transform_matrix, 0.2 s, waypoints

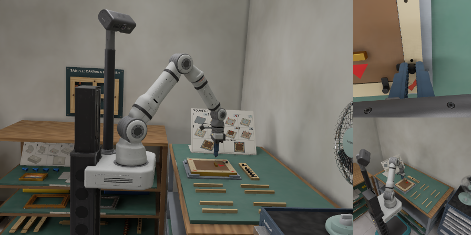R 503 269 83, 1 0 -100, -5 100 0, 10. Base. Camera 217 -1526 567, 3 99 -16, 100 -2 5
matrix: -0.999 -0.051 0.008 0.503 -0.051 0.999 -0.004 0.269 -0.008 -0.005 -1.000 0.083; gripper: 0.010
base: 0.000 0.000 0.000

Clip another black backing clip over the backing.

matrix: -0.998 -0.060 -0.009 0.503 -0.060 0.998 0.004 0.268 0.009 0.004 -1.000 0.072; gripper: 0.000
